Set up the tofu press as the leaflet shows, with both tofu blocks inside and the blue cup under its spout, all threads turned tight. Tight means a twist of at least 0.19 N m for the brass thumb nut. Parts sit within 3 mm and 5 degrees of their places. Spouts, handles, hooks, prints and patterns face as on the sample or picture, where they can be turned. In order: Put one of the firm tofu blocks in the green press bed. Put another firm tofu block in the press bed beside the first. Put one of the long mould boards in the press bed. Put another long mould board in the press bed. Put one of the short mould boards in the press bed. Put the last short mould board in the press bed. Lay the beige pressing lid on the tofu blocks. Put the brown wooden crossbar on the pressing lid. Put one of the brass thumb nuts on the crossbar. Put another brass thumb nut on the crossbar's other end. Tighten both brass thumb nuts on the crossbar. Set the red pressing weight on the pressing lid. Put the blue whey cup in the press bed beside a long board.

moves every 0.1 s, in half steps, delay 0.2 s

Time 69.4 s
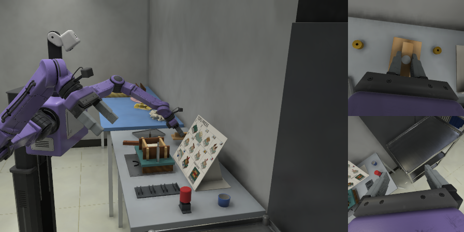C516 R456573470573567486478504403094e360598487 L522670738559581508513500401026e414592744

L465434390500552500500
L461438392498552501500
L460440393497552499500
L458444394498552501500
L456448395500552500500
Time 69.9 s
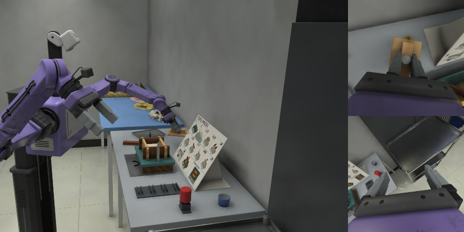C516 R456573470573567486478504403094e360598487 L515657717558581488479500402026e407591748

L452452396500554500500
L451456397500554500500
L448460401500552500500
L445464400498552501500
L442470402498552501500
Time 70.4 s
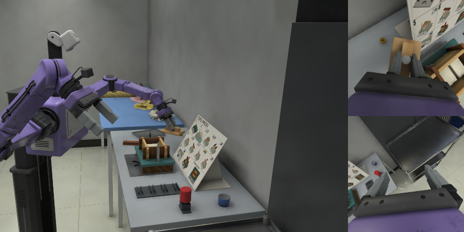C516 R456573470573567486478504403094e360598487 L507648697550581468446500416026e404592749

L440472403498552501500
L436478404500552500500
L435482407500552500500
L432488409500552500500
L431494412498552501500
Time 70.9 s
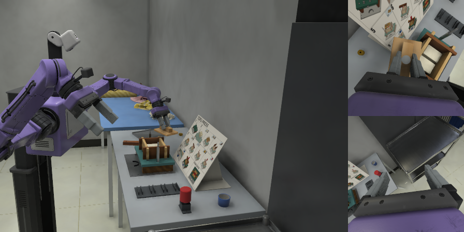C516 R456573470573567486478504403094e360598487 L496642678536581453421500439026e405589748

L430508414498550501500
L435524423498546501500
L449538443500536500500
L467544465
L483534484
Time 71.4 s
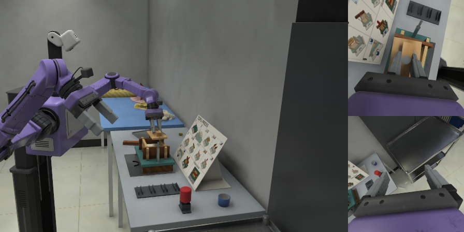C516 R456573470573567486478504403094e360598487 L483643661519581444405500468026e408587746

L493520495498504501500
hold
hold
hold
hold
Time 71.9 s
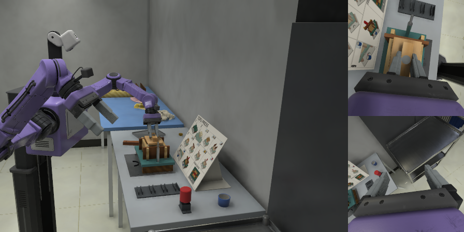C516 R456573470573567486478504403094e360598487 L480649658514580442403500475026e411587745

L500500500502500499500
L503504501
L502508499
L500514500
L500524500
L498532501
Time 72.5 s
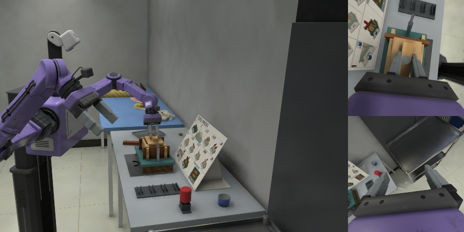C516 R456573470573567486478504403094e360598487 L480649658515581443403500475026e411587744

L500536500
L500534500
L500528500
L500520500
hold
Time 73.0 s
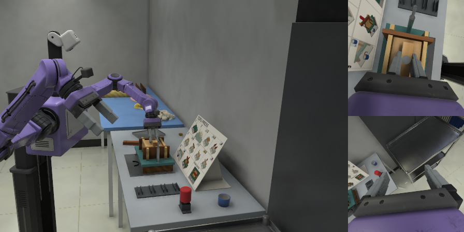C516 R456573470573567486478504403094e360598487 L480656658515581443403500475026e413588744

hold
hold
L500502500500500500519
hold
hold
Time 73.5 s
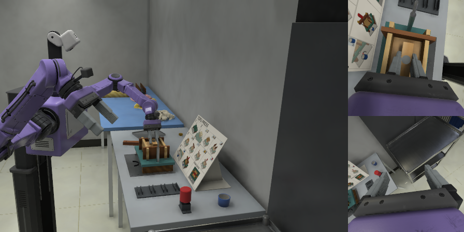C516 R456573470573567486478504403094e360598487 L480657658515581443403500475026e413589744

hold
L500496500
L498482501
L499462503
L496428513500494500500e471486513
L492404529503486501500e450492525
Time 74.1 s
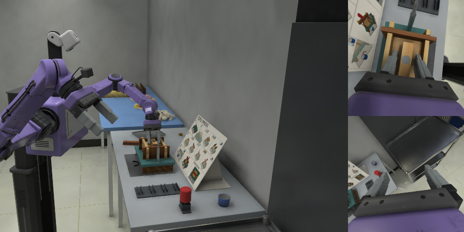C516 R456573470573567486478504403094e360598487 L480657658515581443403500475045e413589744

L484402553503472501500
L476418573503462501500
L472446586501454502500
L470468591501450502507
L472490595502448504500e416640524
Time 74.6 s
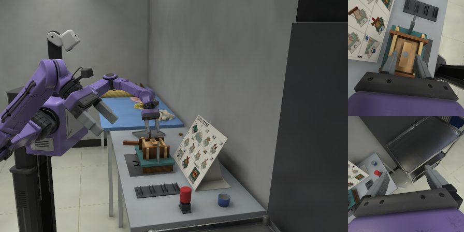C516 R456573470573567486478504403094e360598487 L478641664521581446407500464045e403590749

L471506598504446503500
L470520600504446504500
L469530603504446503500
L469540603504446503500
L466548602502446504500
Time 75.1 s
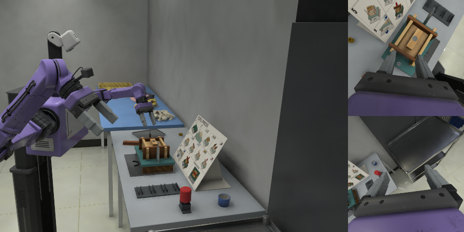C516 R456573470573567486478504403094e360599487 L472638682537582456423500436052e386616754

L466558602503446505500
L466564602503448505500
L466572602504448504500
L464576603504448503500
L463582604504446503500
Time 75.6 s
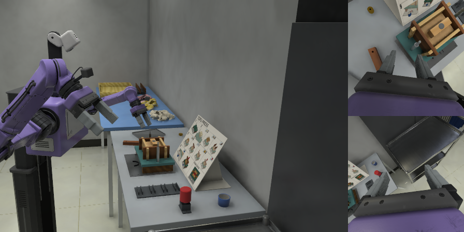C516 R456573470573567486478504403094e360599487 L466647701548583472450499413052e368632749

L462586602502448504500
L464590597502450504500e418502461
L466592589502454504500e429478475
L473582567502464504500e446462491
L481566543e467462501
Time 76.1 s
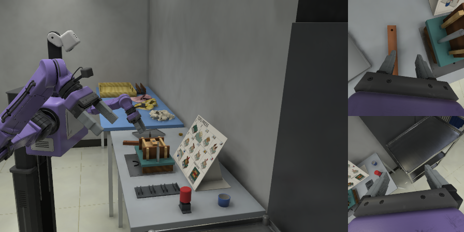C516 R456573470573567486478504403094e360599487 L459663721553584490483499401052e350639740

L491542522501488502500e485472505
hold
hold
hold
hold
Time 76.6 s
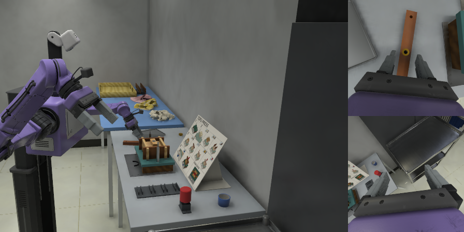C516 R456573470573567486478504403094e360598487 L456675729553585499499500400052e343633739

L506514499e507490510
L515528499e516482519
L521540498e524484521
L527544500
L526544498
